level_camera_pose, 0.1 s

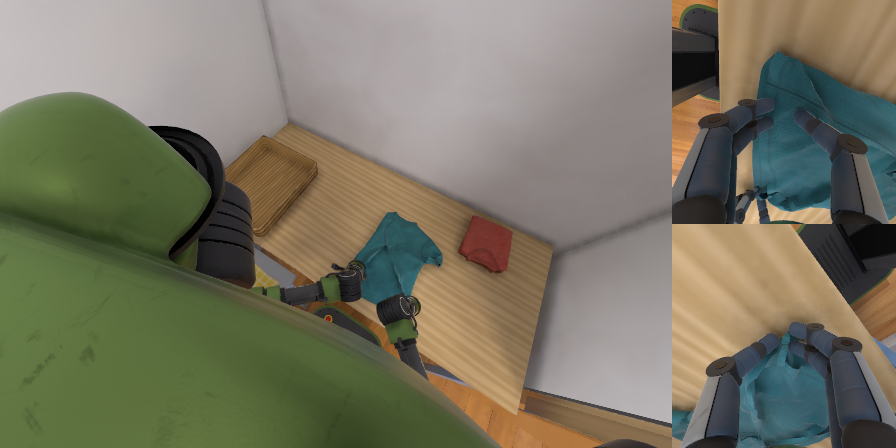R 231 906 95, 0 100 0, -95 0 -30, 10, tips 0 -14 145, 12 14 147, -12 12 147. L 66 898 208, 0 100 0, 40 0 92, 21, tips 0 20 146, 12 -19 146, -12 -18 147. Base. Camera 924, 0 89 45, 100 0 0
R558726274500600500405500470010t500500500i500500500m500500500 L516724302500600500540500592021t500500500i500500500m500500500 B500500500

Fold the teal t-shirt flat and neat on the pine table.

R558727274501600500405500470001t500505500i500495500m500494500 L516724302500600500540500592022
